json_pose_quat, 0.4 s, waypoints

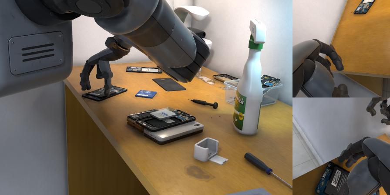R 502 176 28, -14 -1 -99, 1 100 -1, 69, tips 17 4 124, 27 89 125, 6 91 125, -13 41 61. L 541 411 74, 0 1 -100, -99 -16 0, 14, tips 17 -25 108, 26 -68 109, 6 -44 75, -13 -41 67. Base. Camera -295 -581 377, 77 55 -32, 59 -81 4
{"right": {"position": [0.502, 0.176, 0.028], "rotation": [0.069, -0.005, -0.998, 0.006], "gripper": 0.069, "thumb": [0.017, 0.004, 0.124], "index": [0.027, 0.089, 0.125], "middle": [0.006, 0.091, 0.125], "ring": [-0.013, 0.041, 0.061]}, "left": {"position": [0.541, 0.411, 0.074], "rotation": [0.003, -0.761, 0.649, 0.001], "gripper": 0.014, "thumb": [0.017, -0.025, 0.108], "index": [0.026, -0.068, 0.109], "middle": [0.006, -0.044, 0.075], "ring": [-0.013, -0.041, 0.067]}, "base": [0.000, 0.000, 0.000]}

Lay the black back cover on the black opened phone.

{"right": {"position": [0.519, 0.169, 0.053], "rotation": [0.072, 0.002, -0.997, 0.007], "index": [0.027, 0.090, 0.125], "middle": [0.006, 0.089, 0.125], "ring": [-0.013, 0.041, 0.066]}, "left": {"position": [0.541, 0.410, 0.075], "rotation": [-0.001, -0.760, 0.649, 0.001], "thumb": [0.017, -0.025, 0.107], "index": [0.026, -0.068, 0.108], "ring": [-0.013, -0.040, 0.066]}}
